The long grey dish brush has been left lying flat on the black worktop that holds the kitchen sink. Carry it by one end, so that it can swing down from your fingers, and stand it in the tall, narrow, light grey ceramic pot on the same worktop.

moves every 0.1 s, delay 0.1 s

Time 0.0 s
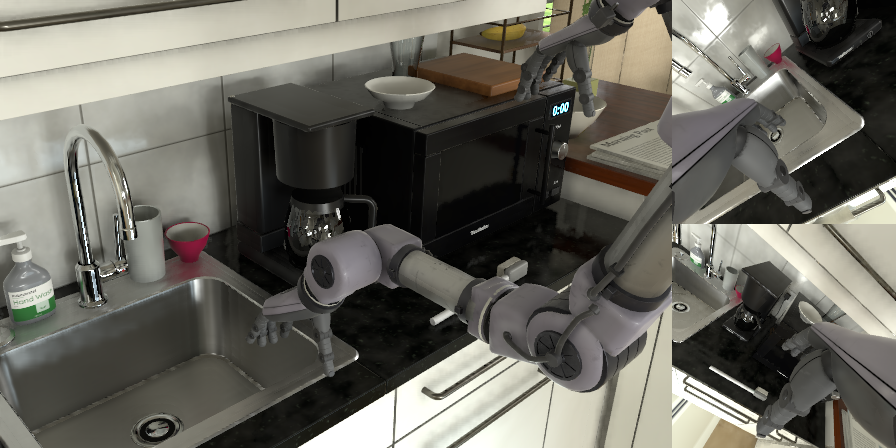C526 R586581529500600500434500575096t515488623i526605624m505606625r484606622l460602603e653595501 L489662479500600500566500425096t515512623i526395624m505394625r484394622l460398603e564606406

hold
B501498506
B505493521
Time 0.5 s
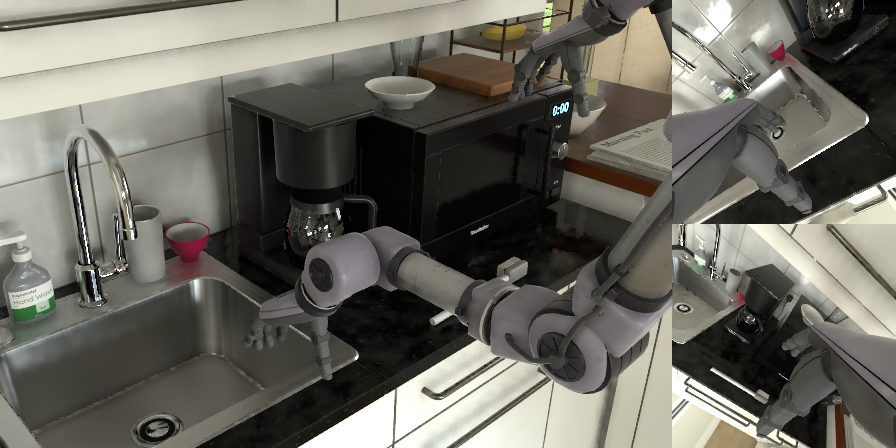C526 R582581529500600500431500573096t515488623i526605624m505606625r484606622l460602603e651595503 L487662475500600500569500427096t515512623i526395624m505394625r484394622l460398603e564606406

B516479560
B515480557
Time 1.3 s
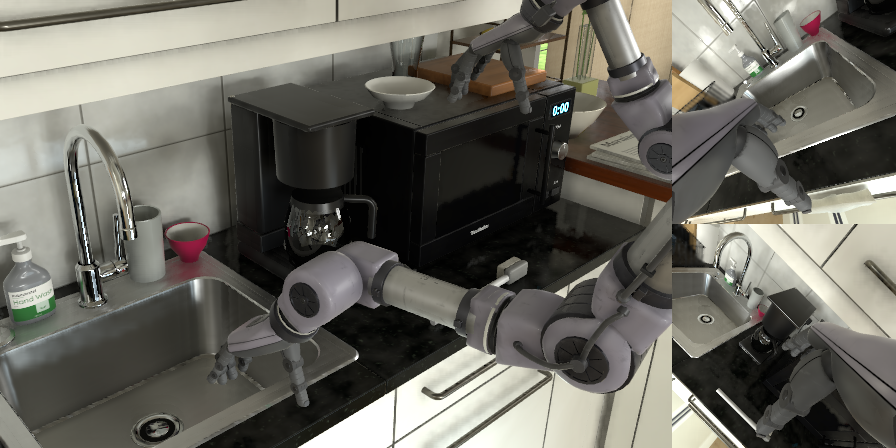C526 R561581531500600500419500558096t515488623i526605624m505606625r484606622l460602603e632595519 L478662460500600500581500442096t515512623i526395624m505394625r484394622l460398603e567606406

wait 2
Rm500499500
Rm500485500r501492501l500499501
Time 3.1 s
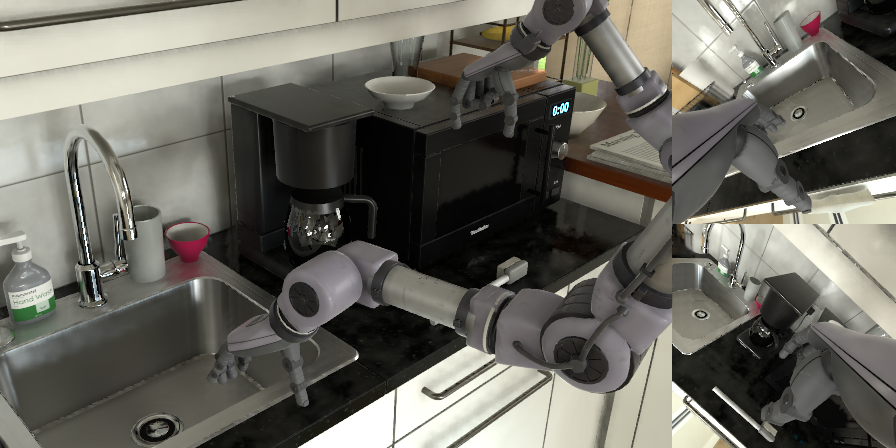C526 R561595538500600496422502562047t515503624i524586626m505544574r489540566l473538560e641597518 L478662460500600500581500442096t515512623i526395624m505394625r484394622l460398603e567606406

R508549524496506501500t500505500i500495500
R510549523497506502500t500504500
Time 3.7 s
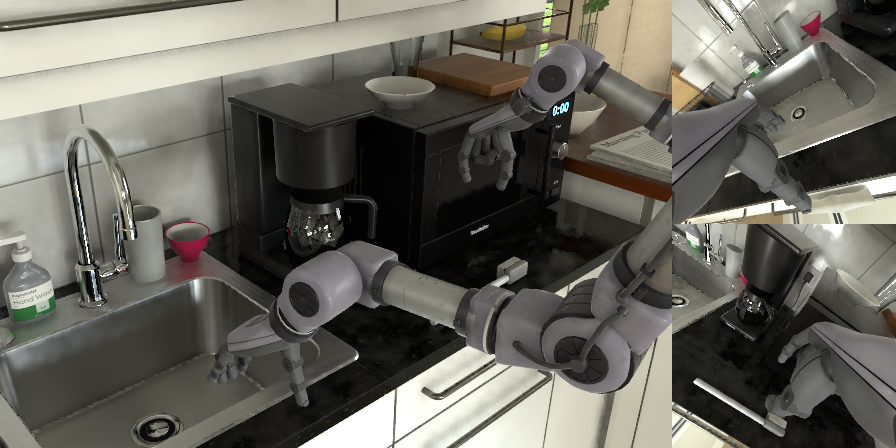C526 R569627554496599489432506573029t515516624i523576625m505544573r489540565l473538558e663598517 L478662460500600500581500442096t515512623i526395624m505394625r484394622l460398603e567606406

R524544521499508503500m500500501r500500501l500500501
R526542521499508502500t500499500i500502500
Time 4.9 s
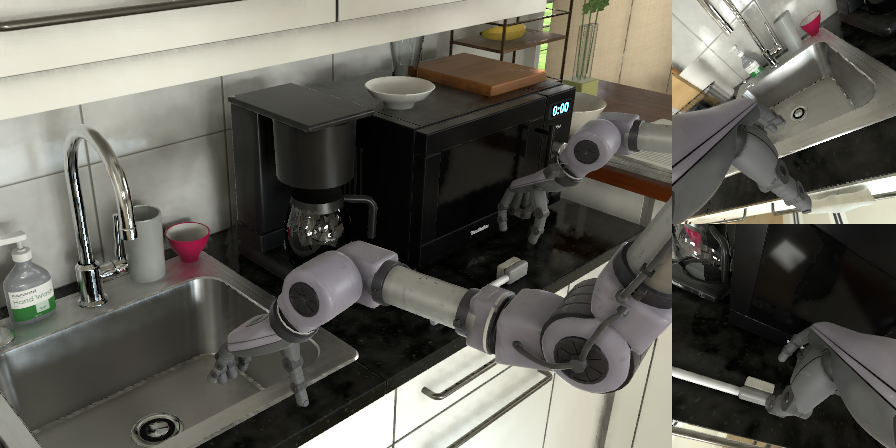C526 R590656568488599489446503584034t515513624i524580625m505544574r489540566l473538560e680594516 L478662460500600500581500442096t515512623i526395624m505394625r484394622l460398603e567606406

R499509500t500503500i500497500
R500518500t500505500i500496500m500500499r500500499l500500499
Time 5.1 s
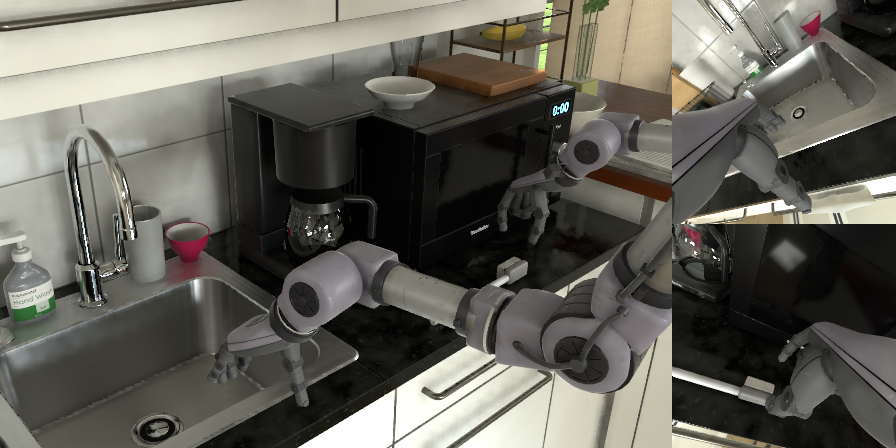C526 R590656568487599489446503584034t515513624i524580625m505544574r489540566l473538560e680594516 L478662460500600500581500442096t515512623i526395624m505394625r484394622l460398603e567606406

R500527499500501499500t500501500i500499500m500500499r500499500l500499500
R501530500t500501500i500499500r500499500l500500501
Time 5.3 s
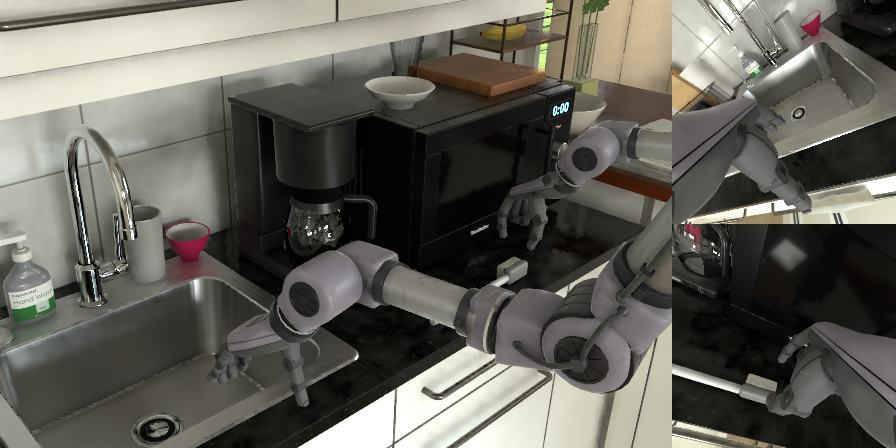C526 R590663568488599489447503584030t515516624i523577625m505544574r489540566l473537559e678596513 L478662460500600500581500442096t515512623i526395624m505394625r484394622l460398603e567606406

R500528500m500500501r500500501
R501524500
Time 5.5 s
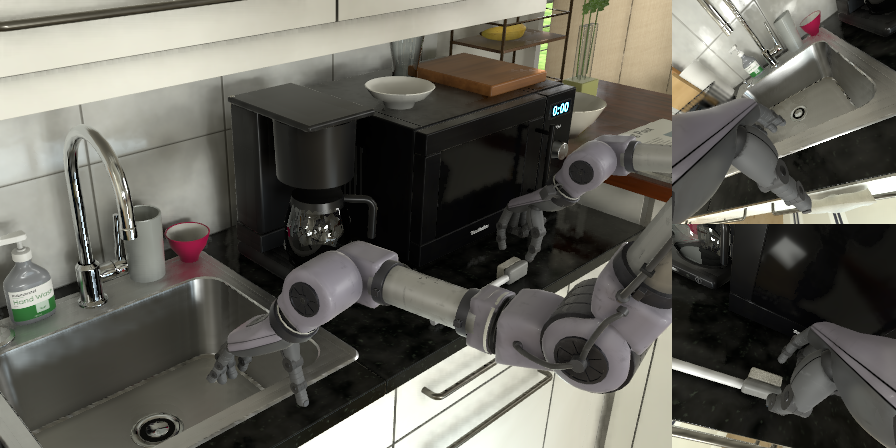C526 R590667568488599489447503585030t515515624i523577625m505544574r489539566l473537560e677598512 L478662460500600500581500442096t515512623i526395624m505394625r484394622l460398603e567606406

R501519500501501500500
R500514499l500500499
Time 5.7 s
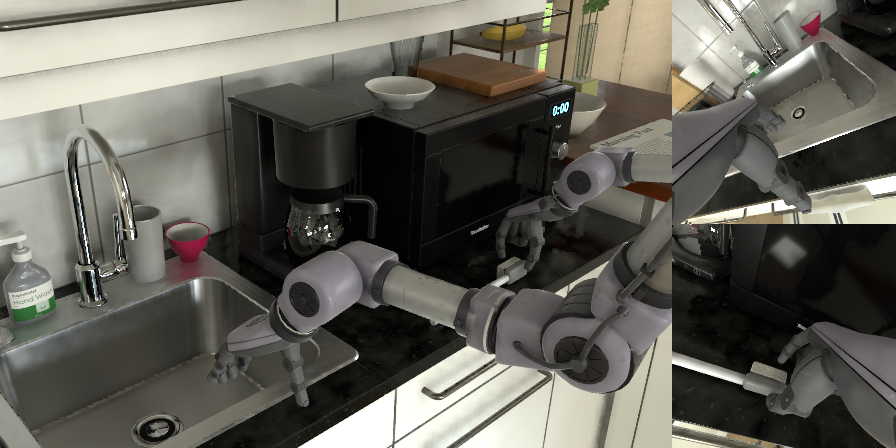C526 R590672568488599489447503585030t515516624i523577625m505544575r489540567l473538560e674599511 L478662460500600500581500442096t515512623i526395624m505394625r484394622l460398603e567606406

R500507500
hold
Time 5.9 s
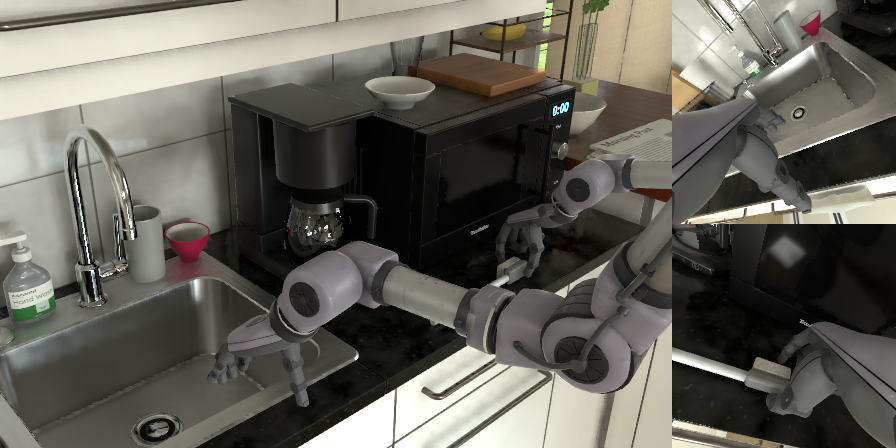C526 R590675568488599490448503585030t515516624i523577625m505544575r489540567l473538560e673600510 L478662460500600500581500442096t515512623i526395624m505394625r484394622l460398603e567606406

R500500500
Rt500501500i500499500
Rt500505500i500496500
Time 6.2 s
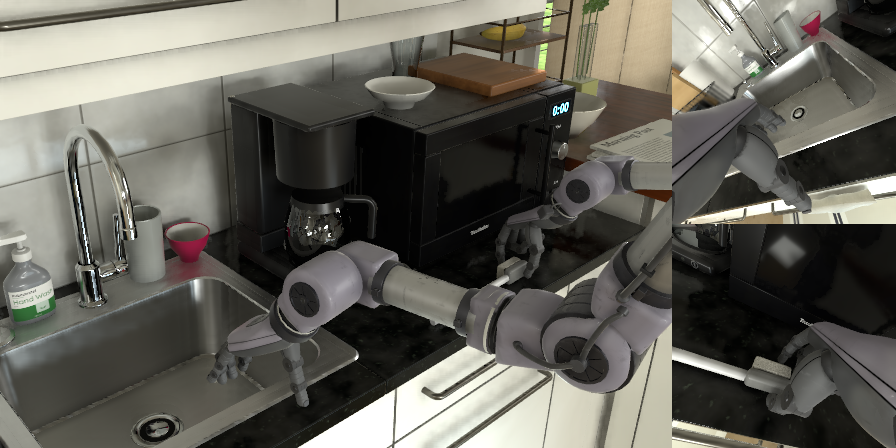C526 R590675568488599490448503585030t515516624i523577625m505544575r489540567l473538559e673600510 L478662460500600500581500442096t515512623i526395624m505394625r484394622l460398603e567606406

Ri500496500
Rt500504500i500496500
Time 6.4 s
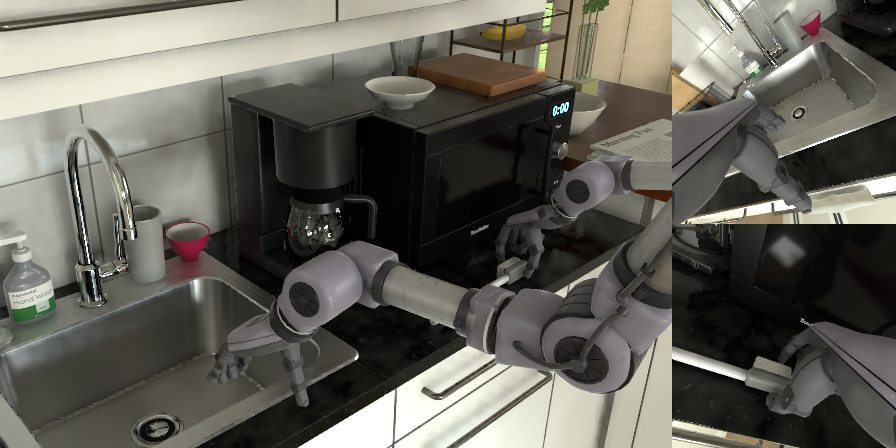C526 R590675568488599490448503585028t515517624i523576625m505544575r489540567l473538559e673600510 L478662460500600500581500442096t515512623i526395624m505394625r484394622l460398603e567606406

Rt500504500i500496500
Ri500496500
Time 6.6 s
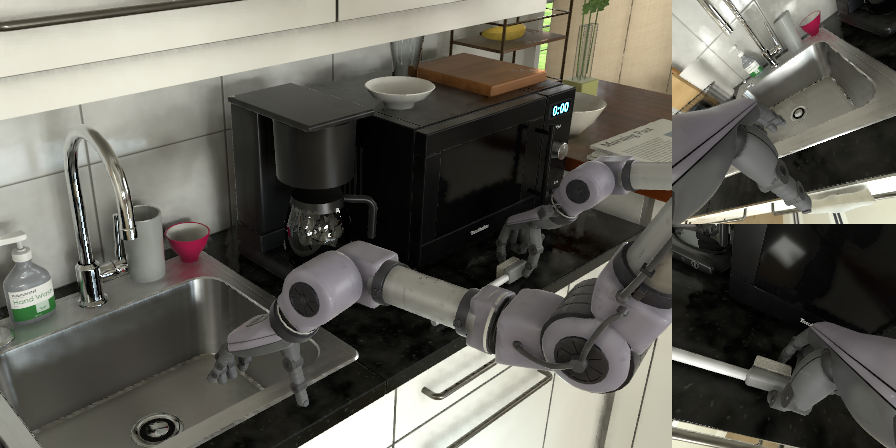C526 R590675568488599490448503585023t515520624i523573625m505544575r489540567l473538559e673600510 L478662460500600500581500442096t515512623i526395624m505394625r484394622l460398603e567606406

Rt500504500i500496500
Rt500504500i500496500
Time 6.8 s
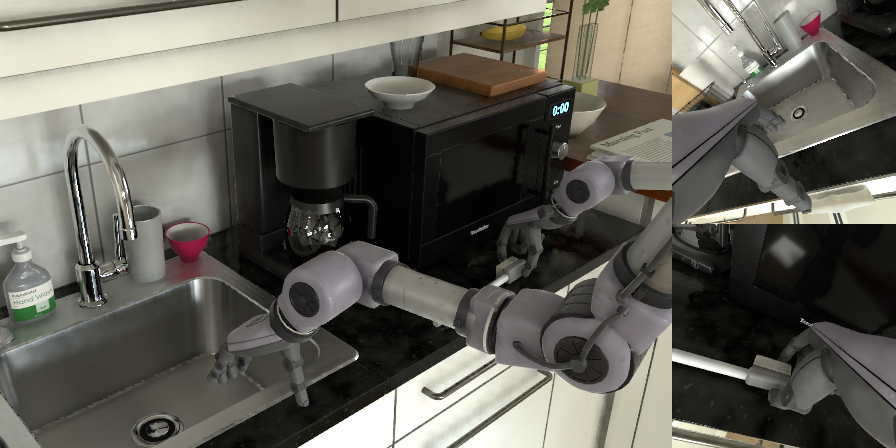C526 R590675568488599490448503585020t515522624i523570625m505544575r489540567l473538559e673600510 L478662460500600500581500442096t515512623i526395624m505394625r484394622l460398603e567606406

Rt500501500i500499500
Rt500503499i500496499m500500498r500500498l500500499
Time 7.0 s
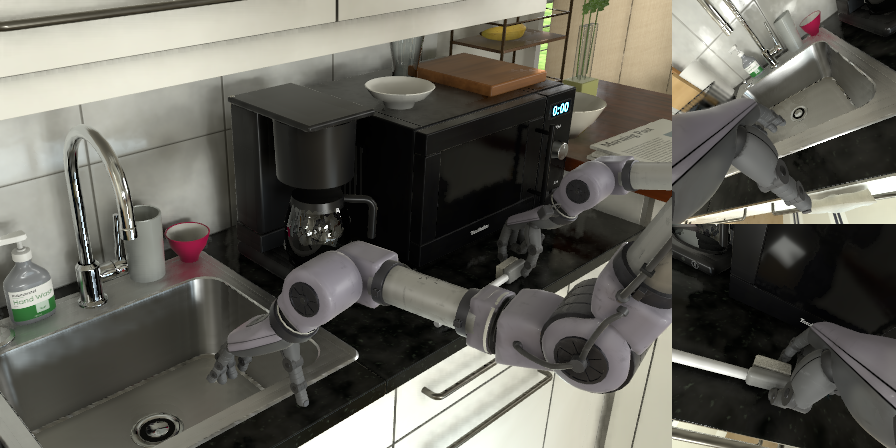C526 R590675568488599490448503585018t515523625i522569626m505544575r489540567l473538559e673600510 L478662460500600500581500442096t515512623i526395624m505394625r484394622l460398603e567606406

Rm500500497r500500497l500500498
Rt500505499i499495499m500500497r500500497l500500497
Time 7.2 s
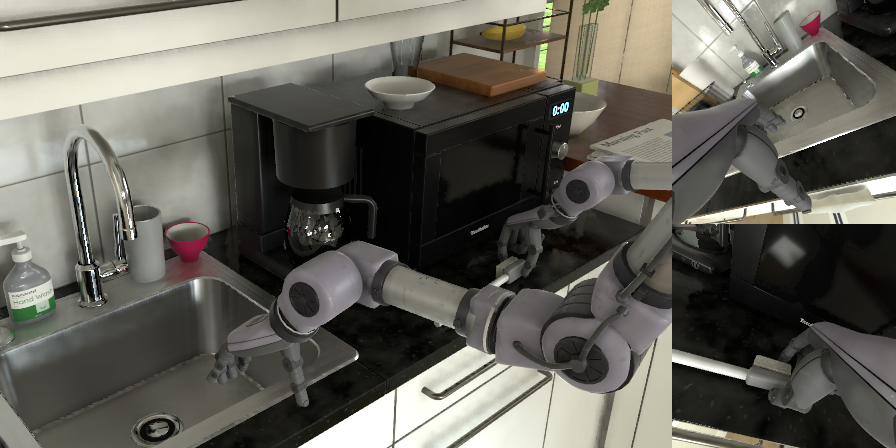C526 R590675568488599490448503585018t515523624i522569626m505544574r489540566l473538559e673600510 L478662460500600500581500442096t515512623i526395624m505394625r484394622l460398603e567606406

Rm500500497r500500497
Rm500500497l500501498
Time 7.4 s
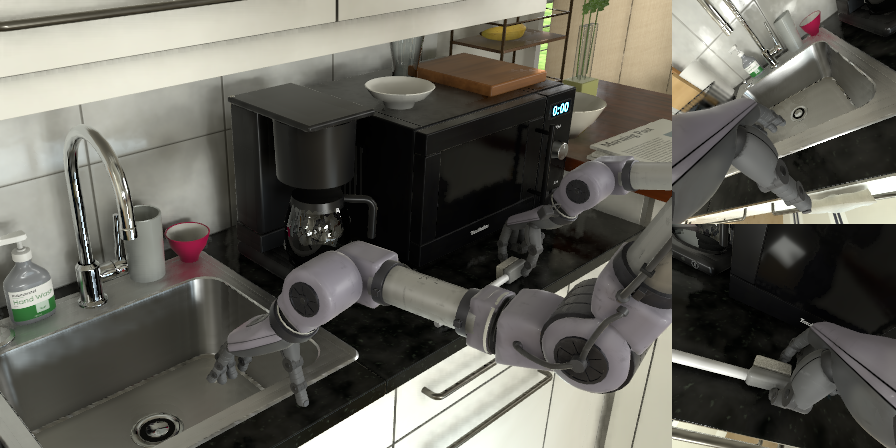C526 R590675568488599490448503585018t515523624i522568625m505544571r489540563l473538557e673600510 L478662460500600500581500442096t515512623i526395624m505394625r484394622l460398603e567606406

Rr500501498
R500499500
R499492499499500502500t501504500i500497500
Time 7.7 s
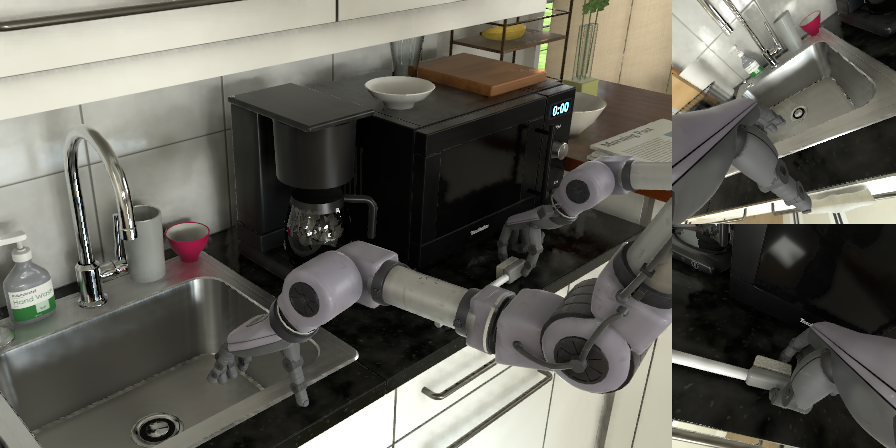C526 R590675568488599490448503585018t515523624i522568625m505544569r489541561l473539555e673600510 L478662460500600500581500442096t515512623i526395624m505394625r484394622l460398603e567606406

R498483498497500503500
R497473498496499504500i500497499
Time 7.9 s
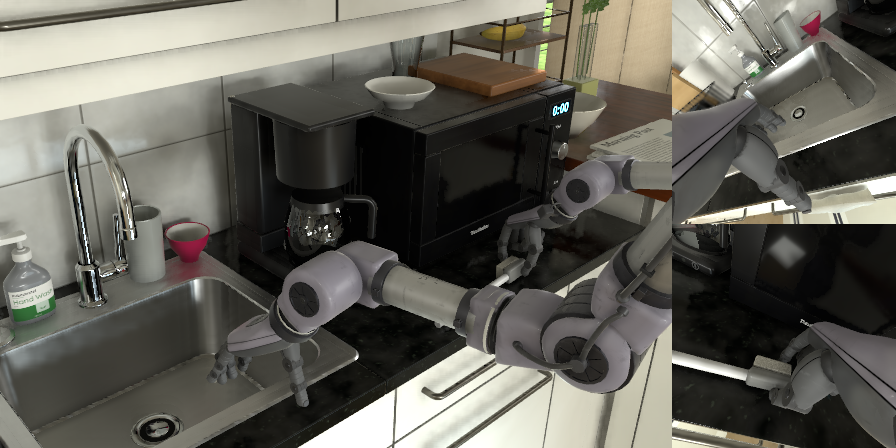C526 R590674567487599489448502585018t515523624i522569626m505544569r489541561l473539555e674600510 L478662460500600500581500442096t515512623i526395624m505394625r484394622l460398603e567606406

R495465497495499506500t501503499m500500501r500500501
R494459494493500507500l500500501
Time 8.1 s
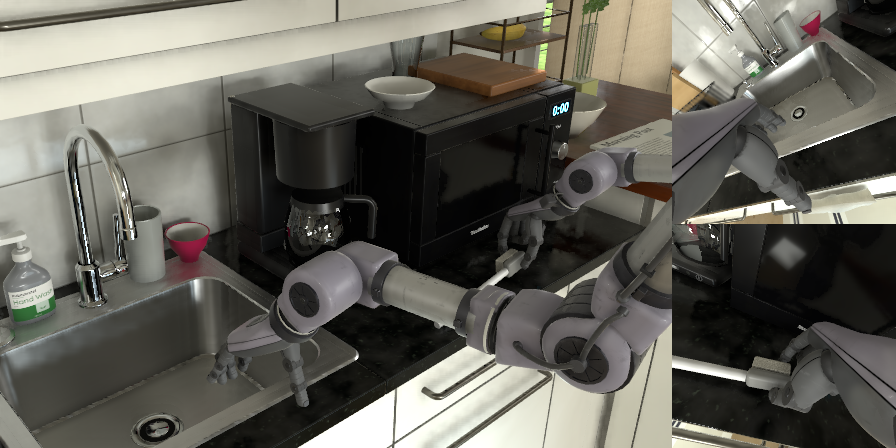C526 R589668567484598487447503585018t515524625i522569626m505544569r489541561l473539555e676598511 L478662460500600500581500442096t515512623i526395624m505394625r484394622l460398603e567606406

R491455492491500509500
R489454490490499510500
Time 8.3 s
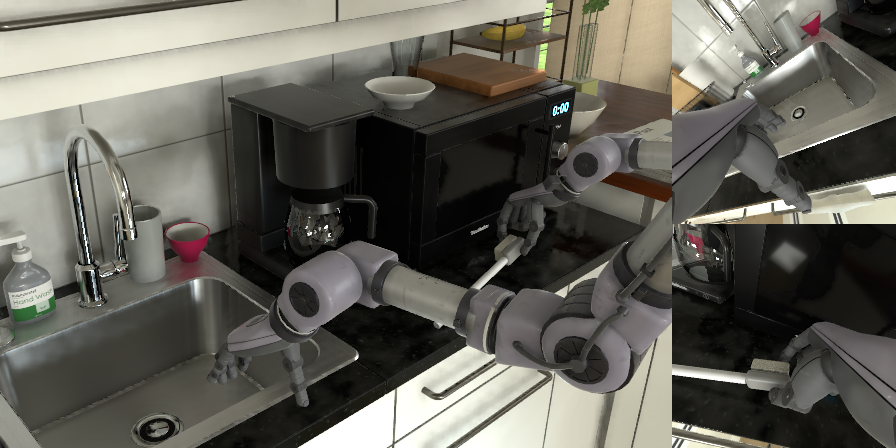C526 R587657565478596481447505585018t515523624i522569625m505544570r489541562l473539556e681594515 L478662460500600500581500442096t515512623i526395624m505394625r484394622l460398603e567606406

R486455488489499512500
R483457485488500513500
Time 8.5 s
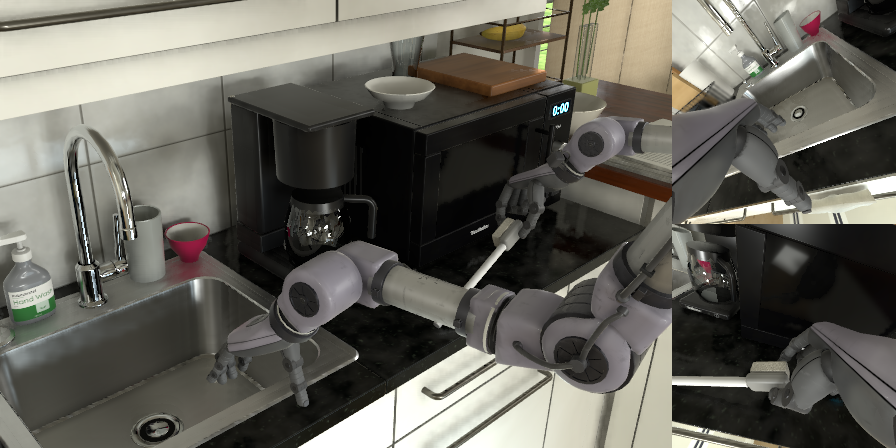C526 R585650563473593476446506584018t515523624i522569625m505544570r489541562l473539556e682592517 L478662460500600500581500442096t515512623i526395624m505394625r484394622l460398603e567606406

R480460483487500514500
R479465482487500515500m500500501r500500501
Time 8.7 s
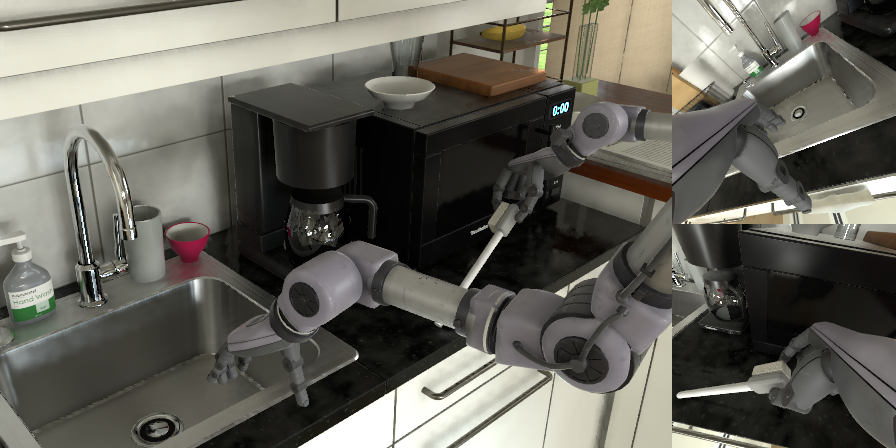C526 R581641560464588469446508584018t515523624i522569625m505544570r489541562l473539556e684590519 L478662460500600500581500442096t515512623i526395624m505394625r484394622l460398603e567606406

R478468481487500515500
R477472479487500515500
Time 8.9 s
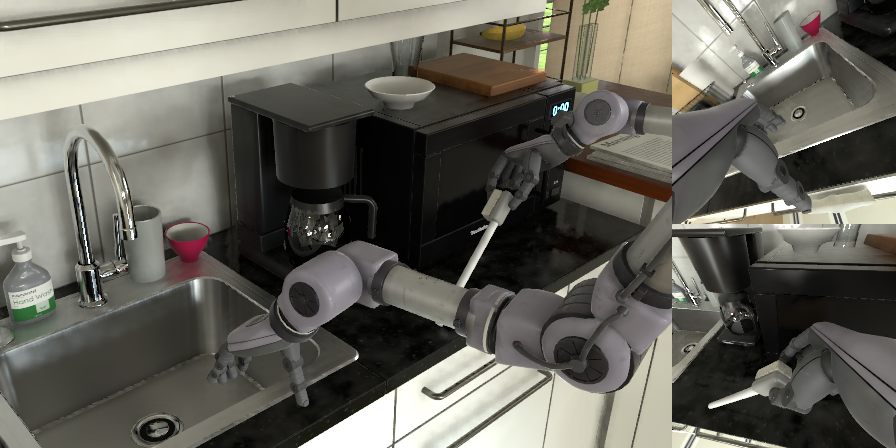C526 R576633556456581461445509583018t515523624i522569625m505544570r489541562l473539556e684590520 L478662460500600500581500442096t515512623i526395624m505394625r484394622l460398603e567606406

R476477478487500515500
R476481478486500515500
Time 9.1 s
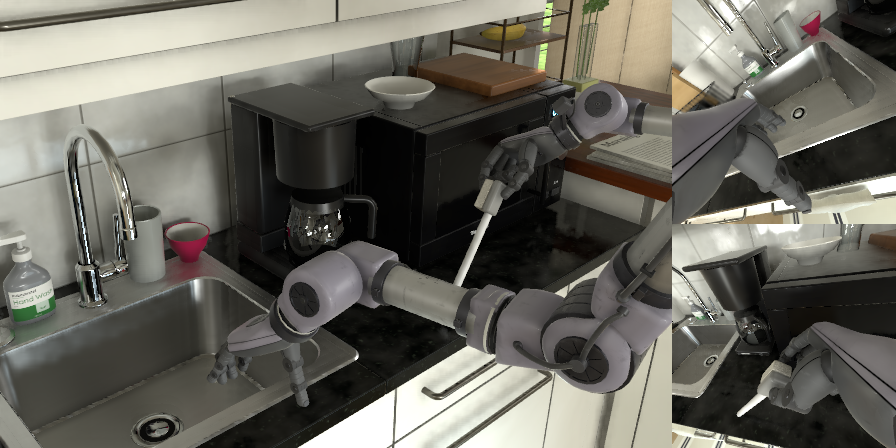C526 R571627552448572455444511582018t515523624i522569625m505544571r489541563l473539556e683591519 L478662460500600500581500442096t515512623i526395624m505394625r484394622l460398603e567606406

R476484479487500515500
R476484479487501515500
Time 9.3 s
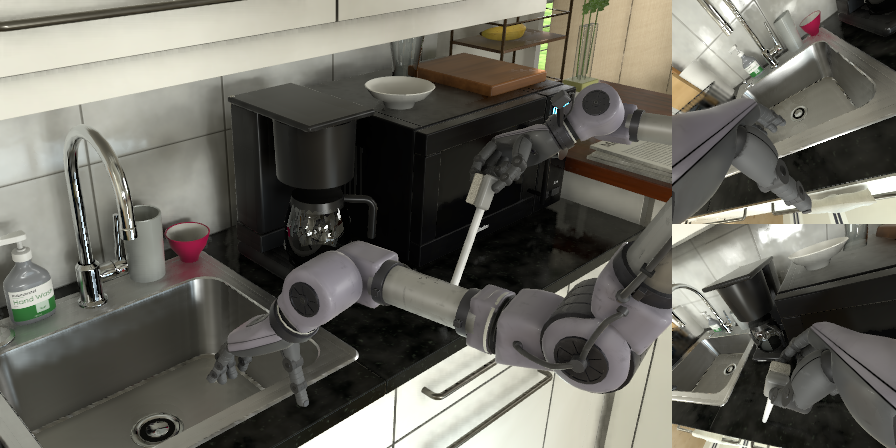C526 R565621546439558447442513580018t515523624i522569625m505544571r489541563l473539556e679596514 L478662460500600500581500442096t515512623i526395624m505394625r484394622l460398603e567606406

R477484479488503515500
R480483482489505515500
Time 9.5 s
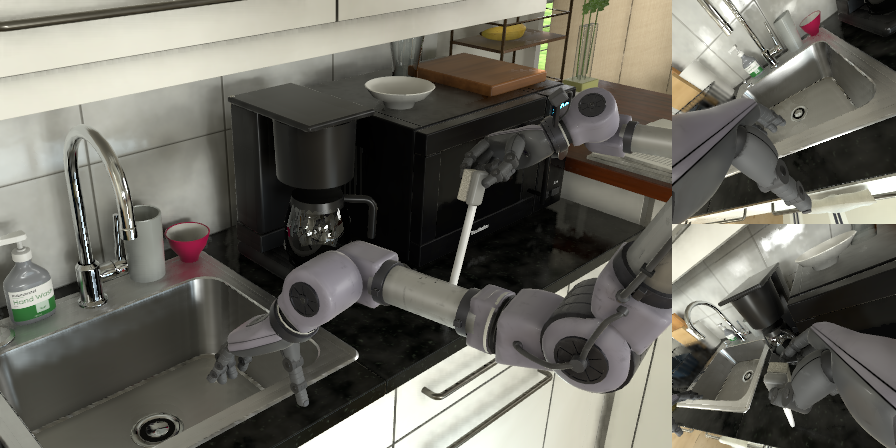C526 R559617541433547443441513580018t515523624i522569625m505544571r489541563l473539556e676600509 L478662460500600500581500442096t515512623i526395624m505394625r484394622l460398603e567606406

R484483485490508514500
R487482488491511514500
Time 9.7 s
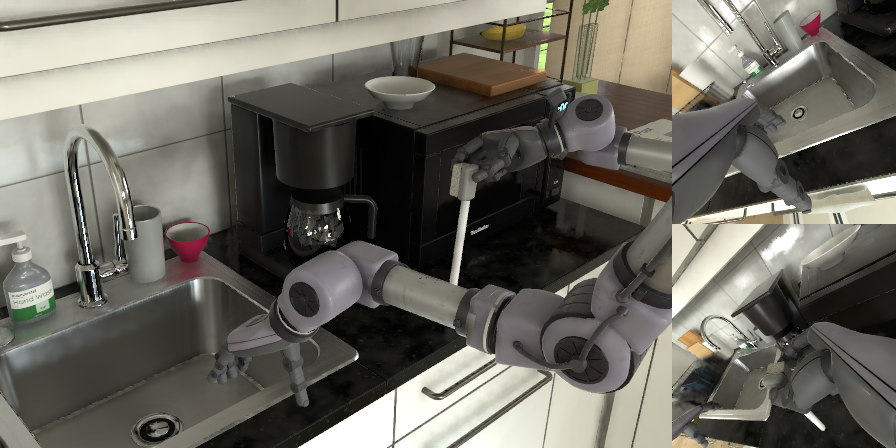C526 R555613538426535443443513581018t515523624i522569625m505544571r489541563l473539556e674603504 L478662460500600500581500442096t515512623i526395624m505394625r484394622l460398603e567606406

R488482489492512514500
R488482490493512514500
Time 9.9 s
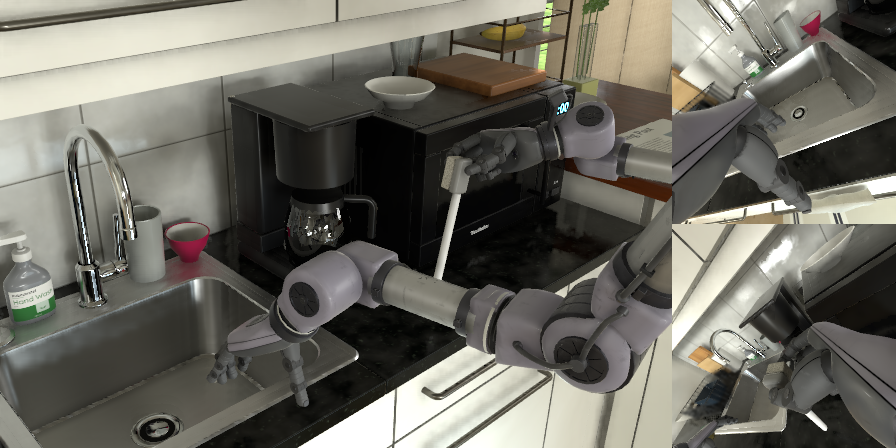C526 R553610536420526446447513584018t515523624i522569625m505544571r489541563l473539556e673604502 L478662460500600500581500442096t515512623i526395624m505394625r484394622l460398603e567606406

R488482490493512513500
R489482490493511512500
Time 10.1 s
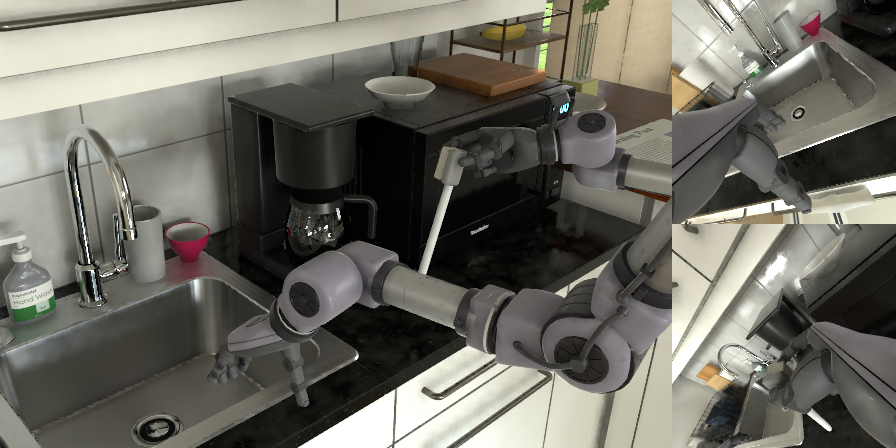C526 R550606534414515452454512588018t515523624i522569625m505544571r489541563l473539556e672606496 L478662460500600500581500442096t515512623i526395624m505394625r484394622l460398603e567606406

R489483490493510512500
R490486492494510511500
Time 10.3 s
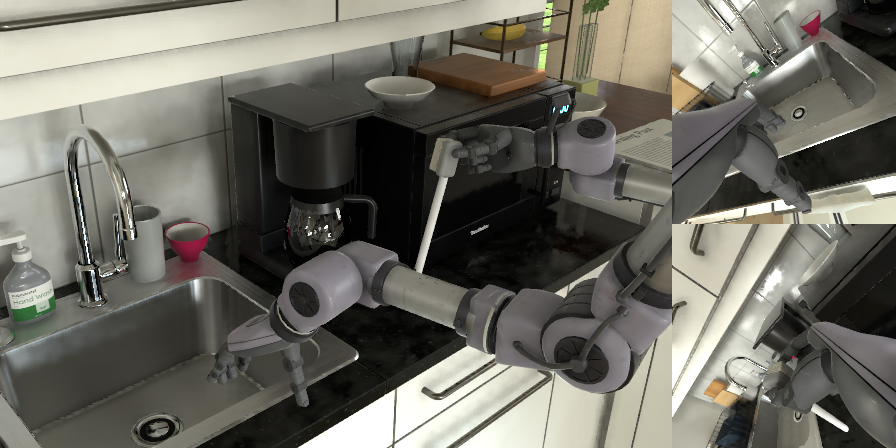C526 R547602532409506459460513591018t515523624i522569625m505544571r489541563l473539556e669609490 L478662460500600500581500442096t515512623i526395624m505394625r484394622l460398603e567606406

R492488493495508509500
R494490494496506507500
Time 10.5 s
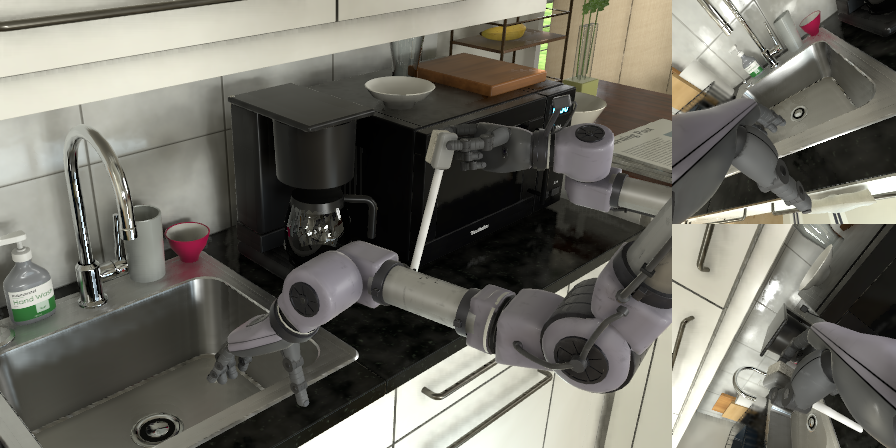C526 R545598531406496465465514593018t515523624i522569625m505544571r489541563l473539556e665611483 L478662460500600500581500442096t515512623i526395624m505394625r484394622l460398603e567606406

R495492496497505505500
R496496498498503503500
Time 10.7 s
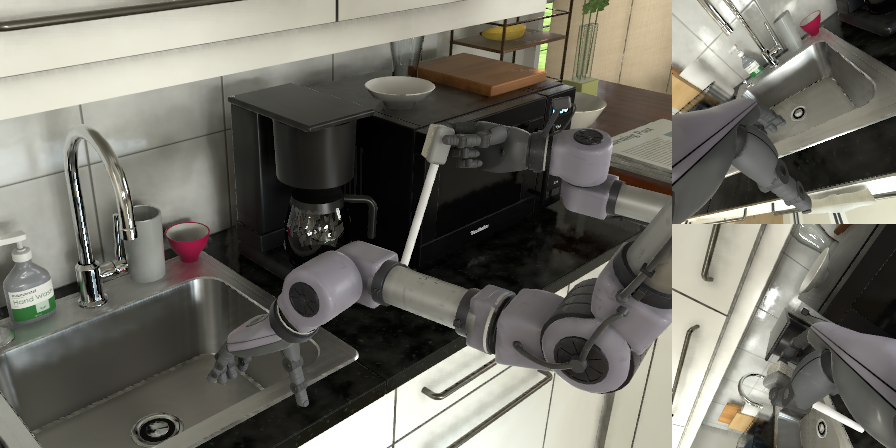C526 R544596530405490470469515594018t515523624i522569625m505544571r489541563l473539556e662612478 L478662460500600500581500442096t515512623i526395624m505394625r484394622l460398603e567606406

hold
hold
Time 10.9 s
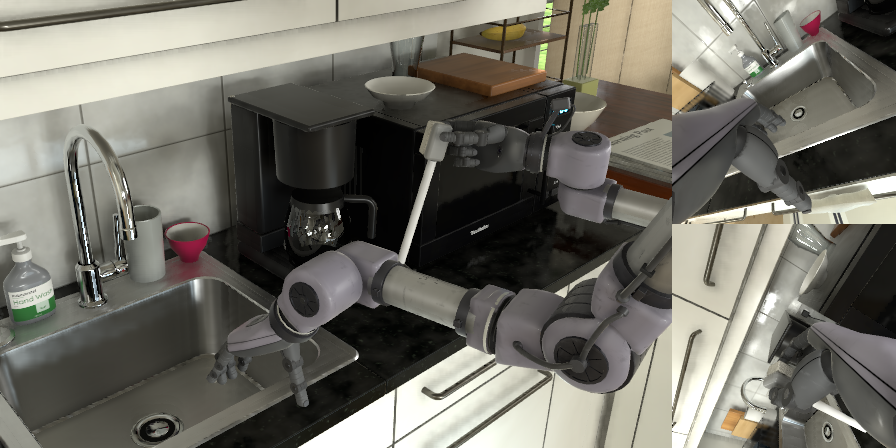C526 R543595529405488473471515594018t515523624i522569625m505544571r489541563l473539556e661612475 L478662460500600500581500442096t515512623i526395624m505394625r484394622l460398603e567606406

hold
B502500503
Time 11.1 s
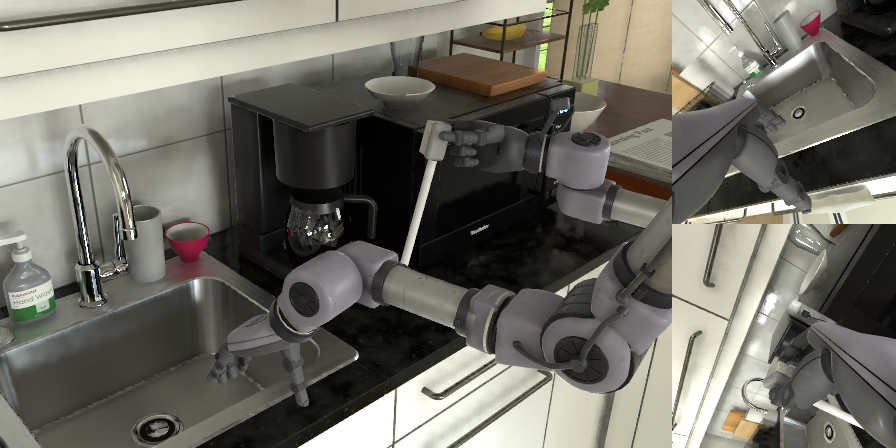C526 R543595530405487473471516594018t515523624i522569625m505544571r489541563l473539556e660612475 L478662460500600500581500442096t515512623i526395624m505394625r484394622l460398603e567606406

B510498514
B521495530
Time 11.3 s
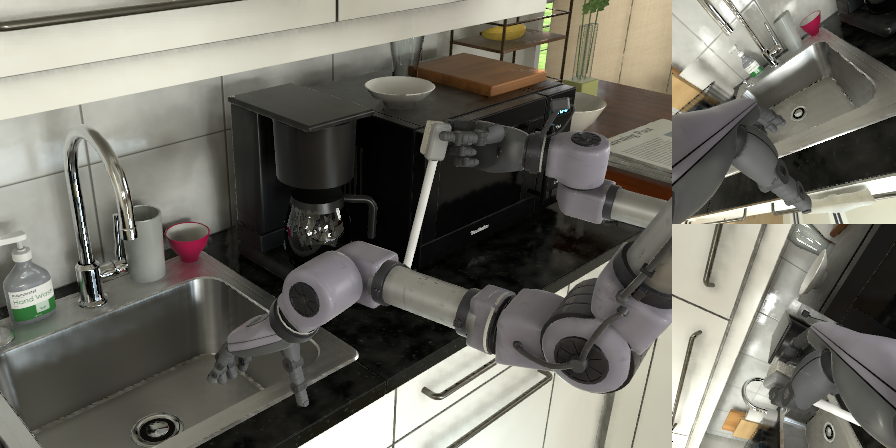C526 R542595529405487472471516594018t515523624i522569625m505544571r489541563l473539556e660612475 L478662459500600500581500442096t515512623i526395624m505394625r484394622l460398603e567606406

B532492546
B541491559
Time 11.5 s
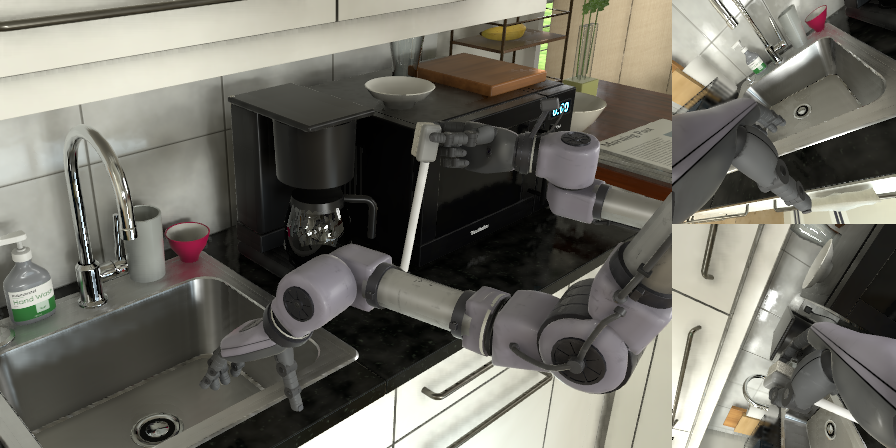C526 R536595529406487469467516593018t515523624i522569625m505544571r489541563l473539556e656612479 L474662456500600500583500445096t515512623i526395624m505394625r484394622l460398603e565606406

R499499500 B547491567
B550490572
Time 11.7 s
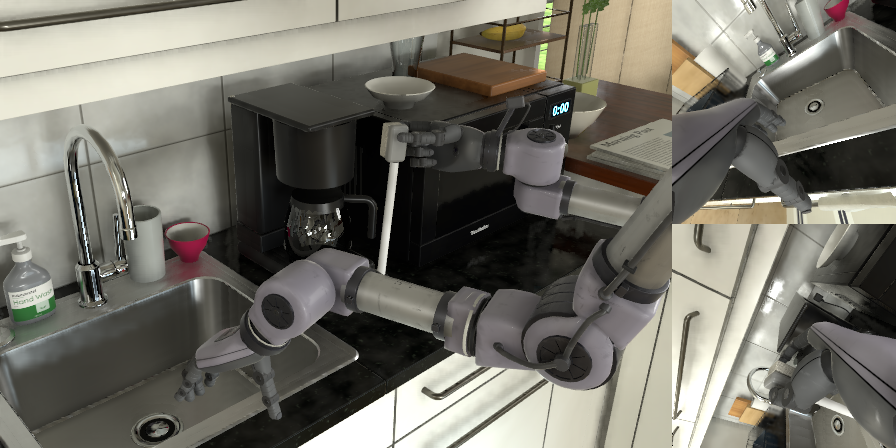C526 R522595527409487461460515590018t515523624i522569625m505544571r489541563l473539556e645612487 L466662450500600500588500452096t515512623i526395624m505394625r484394622l460398603e561606408

B552490575
B549490571
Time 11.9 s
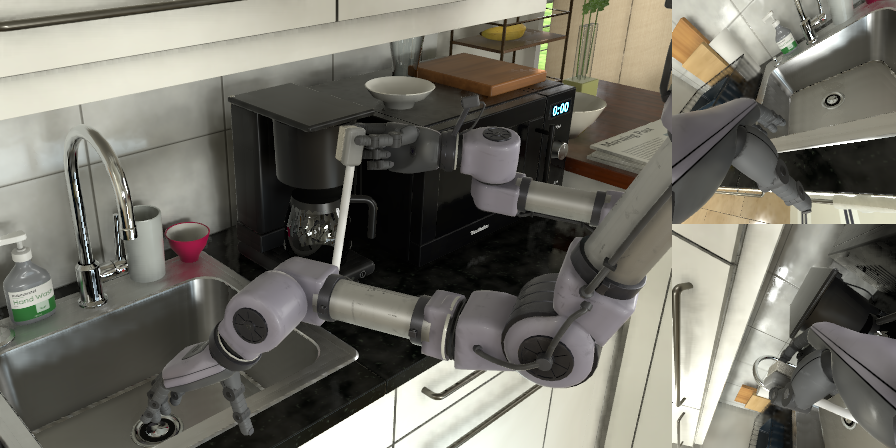C526 R504595523413487452450516585018t515523624i522569625m505544571r489541563l473539556e630612496 L456662441500600500592500461096t515512623i526395624m505394625r484394622l460398603e555606408

B545491565
B538492555
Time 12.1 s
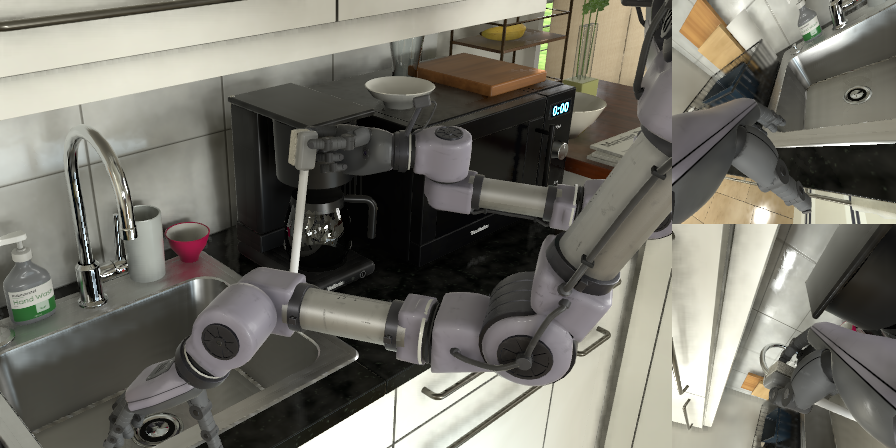C526 R486595518419487443442515580018t515523624i522569625m505544571r489541563l473539556e615612504 L447662431500600500596500471096t515512623i526395624m505394625r484394622l460398603e549606409

B528494541
B518496527
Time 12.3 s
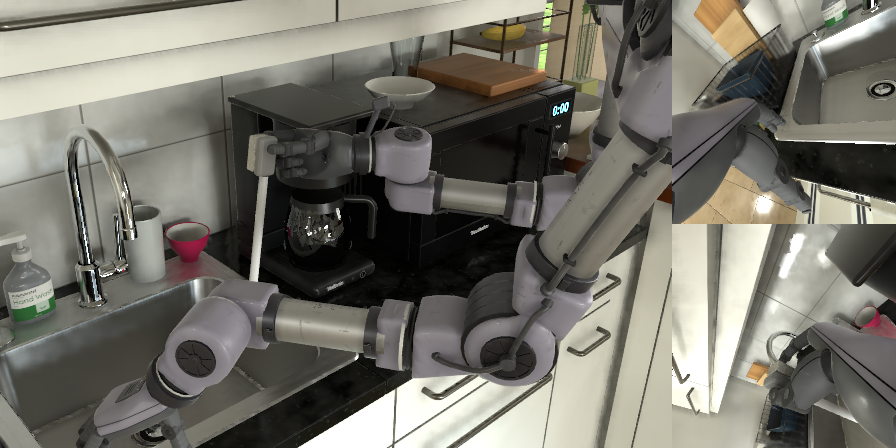C526 R470594511425487435434515573018t515523624i522569625m505544571r489541563l473539556e598612511 L440662420500600500598500481096t515512623i526395624m505394625r484394622l460398603e543606408

hold
hold
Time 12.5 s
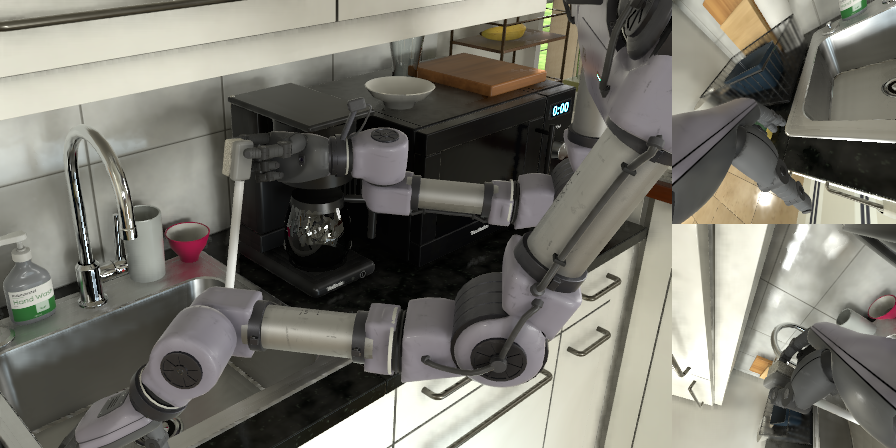C526 R465595508427487433432515571018t515523624i522569625m505544571r489541563l473539556e595612512 L438662417500600500599500484096t515512623i526395624m505394625r484394622l460398603e542606408

hold
hold
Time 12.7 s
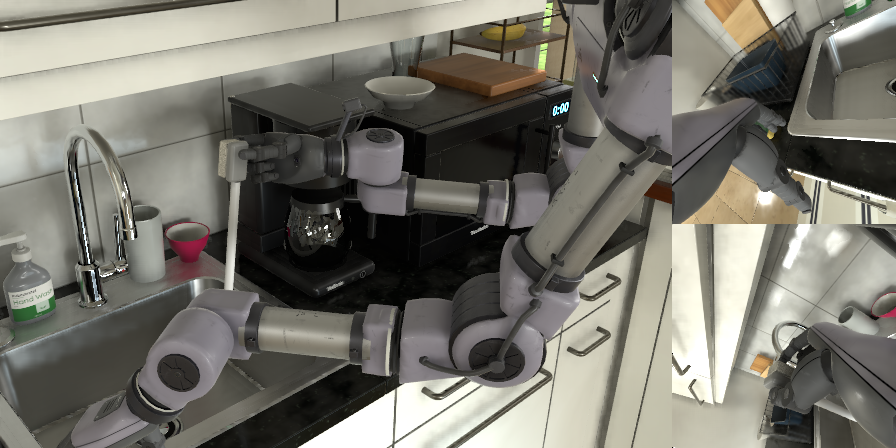C526 R465595508427487433432516571018t515523624i522569625m505544571r489541563l473539556e595612512 L438662416500600500599500484096t515512623i526395624m505394625r484394622l460398603e542606408

hold
hold
